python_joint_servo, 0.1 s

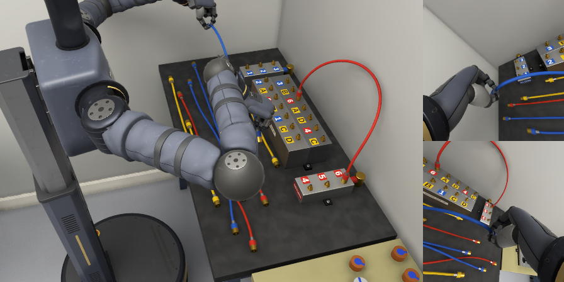R joints 104 60 -95 136 62 -96 93, 448 -237 1111, 0 -6 -100, 94 -34 2, 0, tips 15 36 124, 17 58 126, 7 45 63, -11 43 56, -22 42 51. L joints 50 62 -36 121 45 -85 50, 545 315 1110, 16 4 -99, -98 -13 -16, 0, tips 15 -38 124, 16 -59 125, 7 -45 63, -10 -43 56, -22 -42 51. Torso joints 760. Base. Camera 8 -914 1888, 28 63 -72, 91 -41 0
right.servo_j([1.812, 1.045, -1.663, 2.372, 1.075, -1.667, 1.618])
right.gripper.move(0.000)
right.move_thumb(0.015, 0.036, 0.124)
right.move_index(0.017, 0.058, 0.126)
right.move_middle(0.007, 0.045, 0.063)
right.move_ring(-0.011, 0.043, 0.056)
right.move_little(-0.022, 0.042, 0.051)
left.servo_j([0.869, 1.080, -0.632, 2.109, 0.784, -1.489, 0.865])
left.gripper.move(0.000)
left.move_thumb(0.015, -0.038, 0.124)
left.move_index(0.016, -0.059, 0.125)
left.move_middle(0.007, -0.045, 0.063)
left.move_ring(-0.010, -0.043, 0.056)
left.move_little(-0.022, -0.042, 0.051)
torso.move(0.760)
base.move(0.000, 0.000, 0.000)

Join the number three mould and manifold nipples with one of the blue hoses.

right.servo_j([1.820, 0.937, -1.624, 2.333, 1.119, -1.638, 1.777])
right.move_thumb(0.016, 0.049, 0.120)
right.move_index(0.018, 0.045, 0.121)
left.servo_j([0.836, 1.122, -0.550, 2.078, 0.880, -1.430, 0.933])
left.gripper.move(0.001)
left.move_thumb(0.016, -0.048, 0.120)
left.move_index(0.018, -0.049, 0.122)
